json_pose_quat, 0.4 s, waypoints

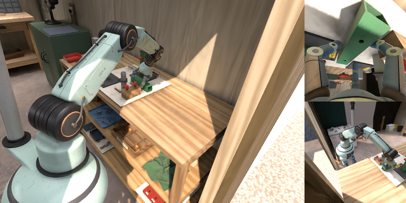R 615 158 51, -4 38 -92, -94 29 16, 78, tips 0 -47 147, 41 24 147, -40 24 147. Base. Camera -240 -460 630, 70 43 -57, 55 -84 5
{"arm": {"position": [0.615, 0.158, 0.051], "rotation": [0.098, -0.570, 0.798, 0.171], "gripper": 0.078, "thumb": [0.000, -0.047, 0.147], "index": [0.041, 0.024, 0.147], "middle": [-0.040, 0.024, 0.147]}, "base": [0.000, 0.000, 0.000]}

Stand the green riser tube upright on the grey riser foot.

{"arm": {"position": [0.616, 0.159, 0.041], "rotation": [0.094, -0.597, 0.793, 0.079], "gripper": 0.068, "thumb": [0.000, -0.042, 0.147], "index": [0.037, 0.021, 0.147], "middle": [-0.036, 0.021, 0.147]}}
